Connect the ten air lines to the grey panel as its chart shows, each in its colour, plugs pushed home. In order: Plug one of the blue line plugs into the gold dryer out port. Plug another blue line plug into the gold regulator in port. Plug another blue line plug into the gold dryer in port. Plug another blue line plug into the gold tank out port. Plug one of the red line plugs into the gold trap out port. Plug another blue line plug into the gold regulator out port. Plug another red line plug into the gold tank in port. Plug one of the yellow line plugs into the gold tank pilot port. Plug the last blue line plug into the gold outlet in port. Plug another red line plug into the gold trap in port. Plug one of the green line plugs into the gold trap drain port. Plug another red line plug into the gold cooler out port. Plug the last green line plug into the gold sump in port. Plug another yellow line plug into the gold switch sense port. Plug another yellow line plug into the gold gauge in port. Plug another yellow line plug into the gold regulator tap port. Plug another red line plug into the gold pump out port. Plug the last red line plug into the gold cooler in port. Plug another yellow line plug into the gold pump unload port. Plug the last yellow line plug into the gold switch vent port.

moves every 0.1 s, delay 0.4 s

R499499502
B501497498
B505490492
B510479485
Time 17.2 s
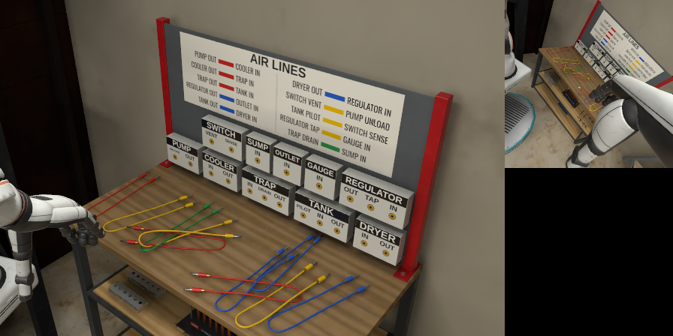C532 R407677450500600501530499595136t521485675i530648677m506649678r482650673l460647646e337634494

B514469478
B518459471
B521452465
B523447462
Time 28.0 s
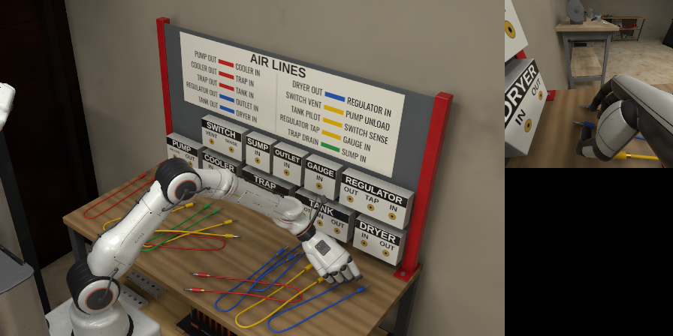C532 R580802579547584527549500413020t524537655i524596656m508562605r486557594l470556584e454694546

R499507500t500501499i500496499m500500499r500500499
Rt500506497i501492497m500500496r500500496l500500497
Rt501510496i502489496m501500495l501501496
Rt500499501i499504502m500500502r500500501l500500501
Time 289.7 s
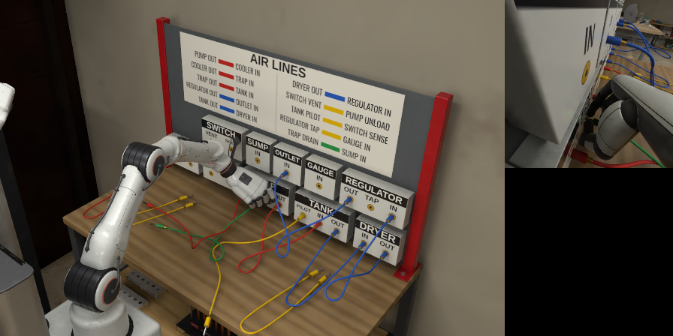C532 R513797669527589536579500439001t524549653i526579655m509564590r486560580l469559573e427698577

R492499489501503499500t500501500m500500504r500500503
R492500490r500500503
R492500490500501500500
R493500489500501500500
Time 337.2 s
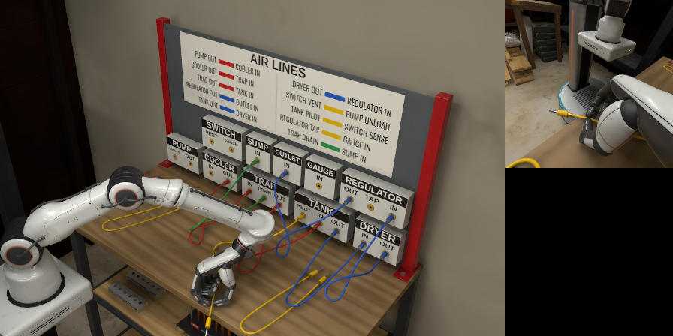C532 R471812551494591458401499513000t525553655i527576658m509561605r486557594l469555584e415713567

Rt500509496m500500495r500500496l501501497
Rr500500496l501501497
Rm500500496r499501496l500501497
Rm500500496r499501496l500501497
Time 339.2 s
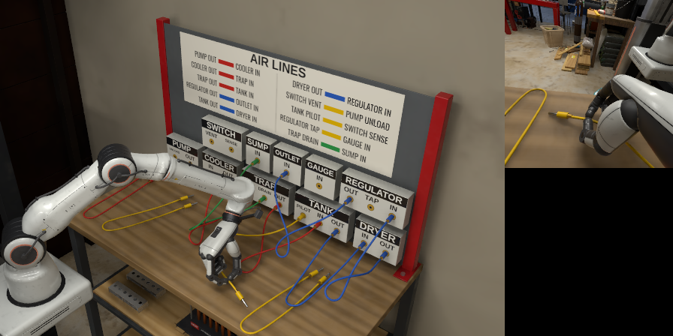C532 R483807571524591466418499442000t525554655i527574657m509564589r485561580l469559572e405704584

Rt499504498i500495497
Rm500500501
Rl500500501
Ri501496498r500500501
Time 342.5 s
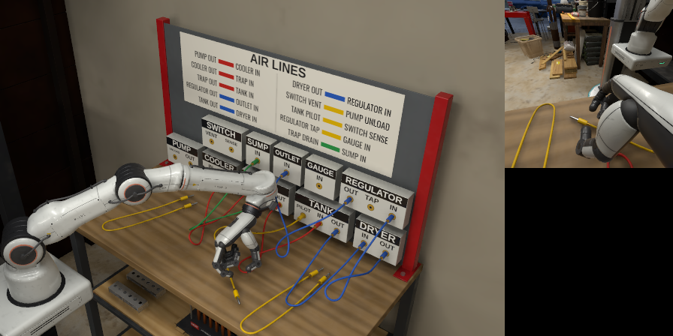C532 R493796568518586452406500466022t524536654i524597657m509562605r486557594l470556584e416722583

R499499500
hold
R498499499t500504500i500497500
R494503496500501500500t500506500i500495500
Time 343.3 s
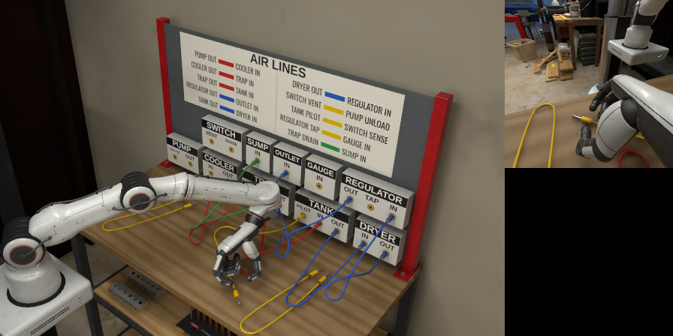C532 R493802564515584447404500473023t524536654i524597656m509562606r486557594l470556584e418727582

R497512499t500498500i500498499
R498510500t500501499i501495498m500500498r500500498l500500499
R498508500t501500500i500499500m500501500r500499500l500499500
R499505500t501504499i501497499m500500498r500500498l500500499
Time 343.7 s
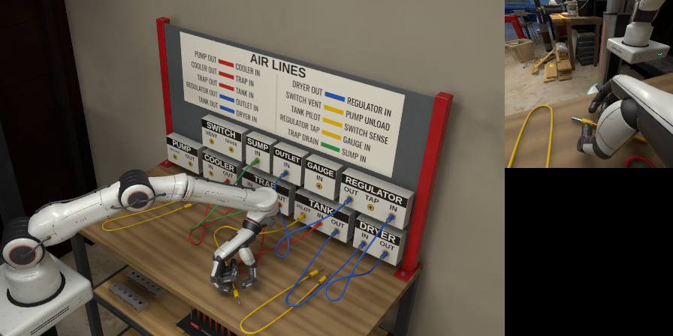C532 R490806562514584447403500475014t524542654i524592657m509561606r486557594l470556584e418725581

Rt500501501i499502501m500500501r500500501l500500501
Rm500500501
hold
Rt499499501i499503501
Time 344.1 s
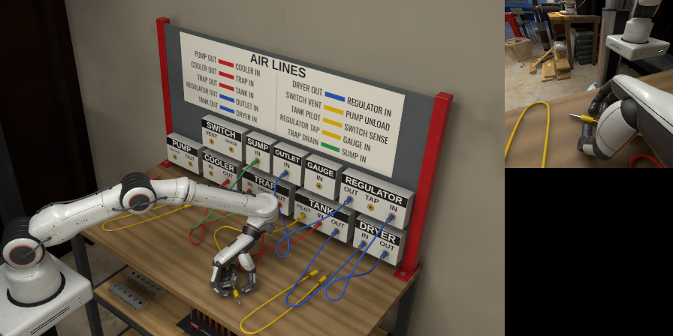C532 R489812562513584447403500476012t524542654i525589656m509561604r486557593l470556584e418727581

Rt499502501i500499501
Rt499504501i500496501
R498501499
Rt499504500i500495500
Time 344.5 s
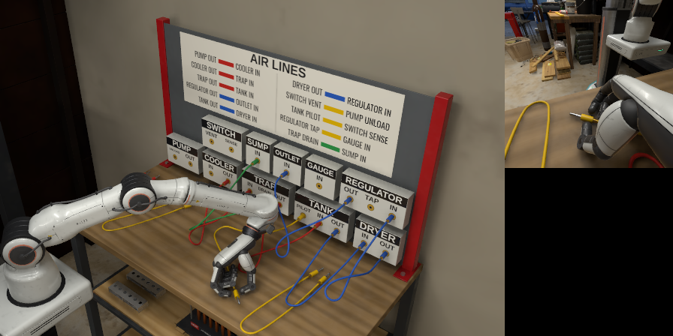C532 R490812562513584447403500476010t525544654i525589656m509561605r486557594l469556585e418727581

Rt499503500i500495500
hold
Rt499503500i500495500
Rt499503500i500495500
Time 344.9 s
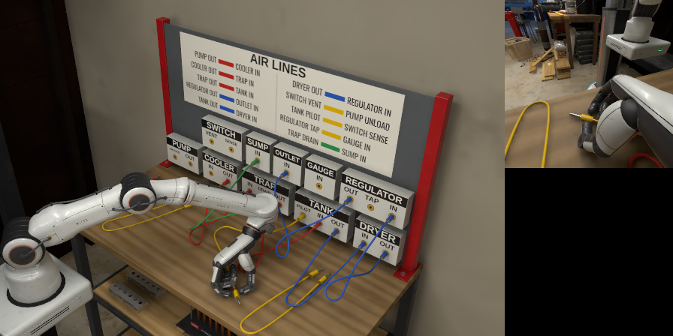C532 R490812562513584448403500476006t525547655i525587656m509562605r486557594l469556585e418727581

Rt499501499i500498499
Rt500508496i501492496m500500497r500501497l501500497
Rt501514494i503487493m500500495r500500496l501501496
Rt501515494i503486493r500500496
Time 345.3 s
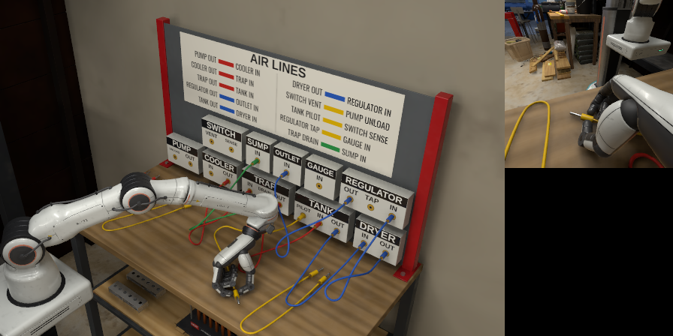C532 R490812562513584448403500476002t525549655i526582657m509562605r486557594l469556585e418727581

Rm500500495r500500496l501501496
Rt501514494m500500496r500500496
Rm500500496r500501496l501501497
Rm500500496r500501496l500501497
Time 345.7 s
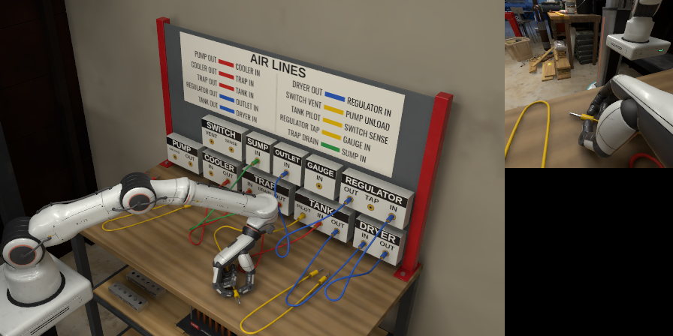C532 R490812562513584448403500476000t525550654i526580656m509562602r486557591l470556582e418727581

Rm500500496r500501496l500501497
R498499500m500500496r500501496l500501497
R498492502m500501496r500501496l500501497
R497483505500499499500t501512495i501488494l500501497
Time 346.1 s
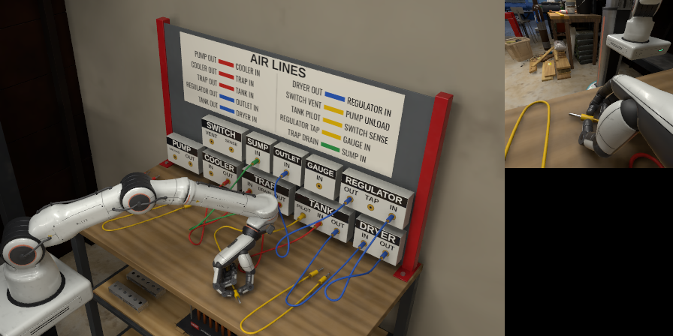C532 R490812562513584448403500476000t525551654i527580656m509562597r486557586l470557578e418727581

R497472511501496498500t501507497i501492496m500501497r499502498
R496465517501492498500t501506498i501494498m500502498
R495465526502487499500t501507497i501493497r499502499
R494468535502482501500t501509496i501491495
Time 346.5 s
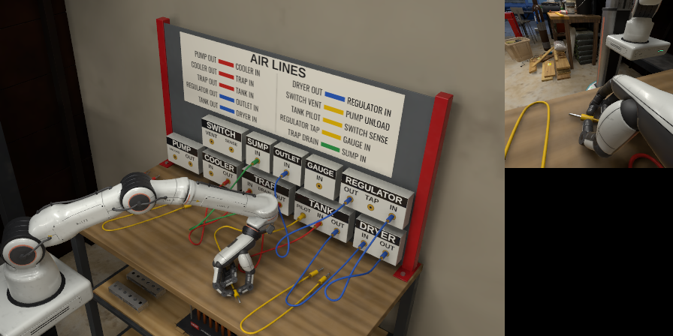C532 R489812562513584448403500476000t525551654i527580656m509562592r486559582l470559574e418727581

R493472540502479502500t502511495i502489494
R493475543502477503500t501512494i502488493
R493478543502476503500t502514494i503487493
R493481541502476503500
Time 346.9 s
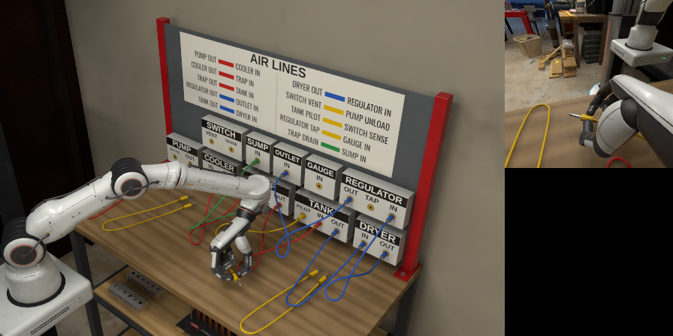C532 R489798570521585452407503464001t524550654i526580657m509564588r486560580l469559572e411714584

R492482540502475503500t502514494
R491483540502475503500t502514493
R490483539502475503500
R489483538502475503500
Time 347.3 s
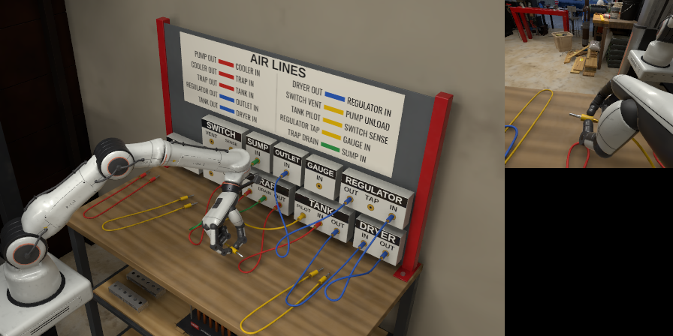C532 R487788589533587464425501434000t524551654i526580656m509565588r486561579l469559572e400702591

R488483538502475503500
R488483538501475502500
R487483537501475502500
R486482538501475502500
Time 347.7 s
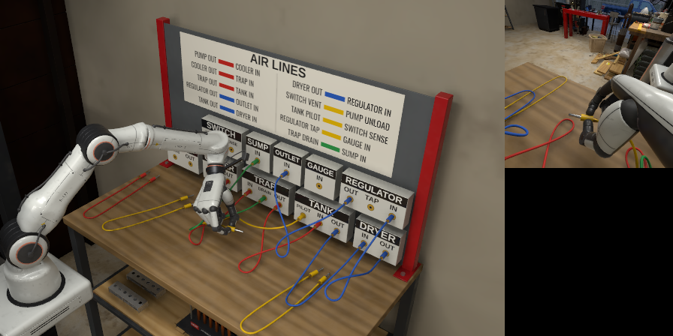C532 R484781607539590481455500411000t524551654i528580656m509565588r486561579l469559572e389693595

R485481539501475501500
R485481540502475500500
R484481541502475500500
R484480543501474499500
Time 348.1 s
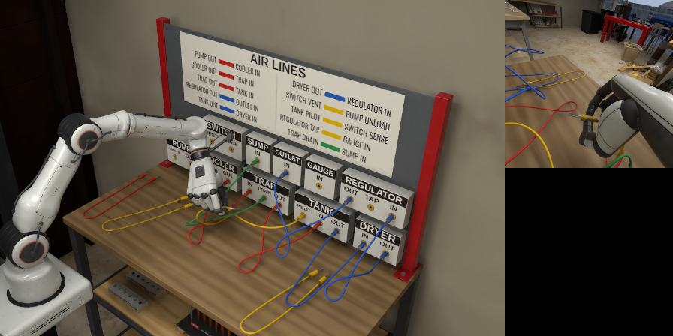C532 R480775623540592495487500401000t524551654i528580656m509565588r486561579l469559572e378685595

R485480545501475499500
R486481546502477498500
R490484546502479498500
R496488544502483498500
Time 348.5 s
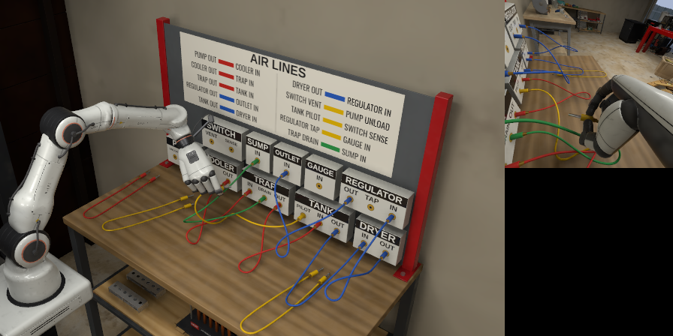C532 R472766644537592513530502405000t524551654i528580656m509565588r486561579l469559572e368679592

R506494541502487497500
R513500536502491497500
R515504526502495498500
R514504515
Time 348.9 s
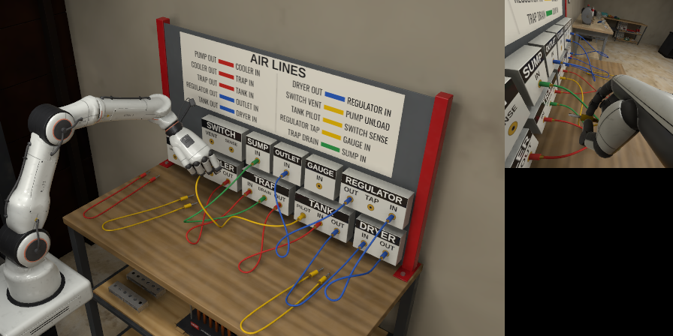C532 R466759665532591526561501421000t524551654i528580656m509565588r486561579l469559572e362676591

R509502506
hold
Rt503512494i500489494
Rt503508496i499493497r500501499
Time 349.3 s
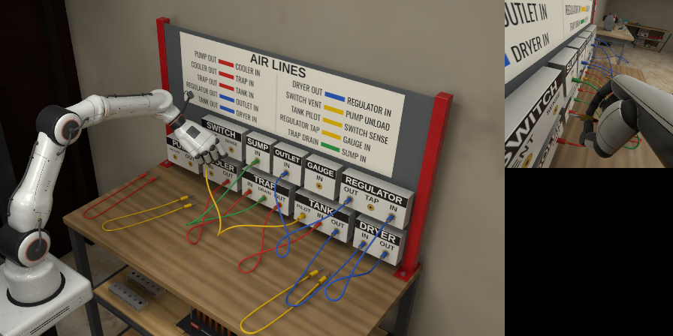C532 R470759681530590531572500431000t524551654i528579656m509565588r486561579l469559572e365681598

R500499498501500500500t503506497i500495498
hold
hold
R503499502500499499500t501506497
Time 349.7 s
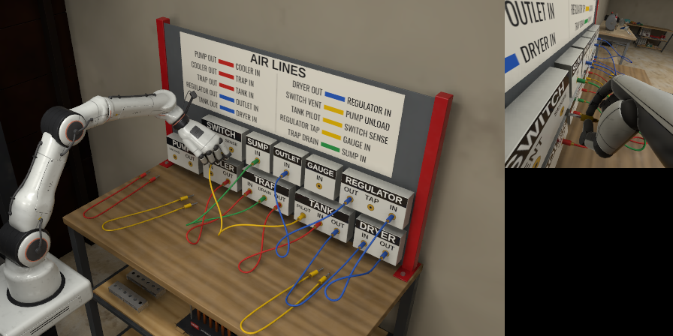C532 R472759683531590532572500431000t524551654i527579656m509565588r486561579l469559572e367682600

R506499504501498499500
R506499505502498499500
R505498504503498498500
R504499504
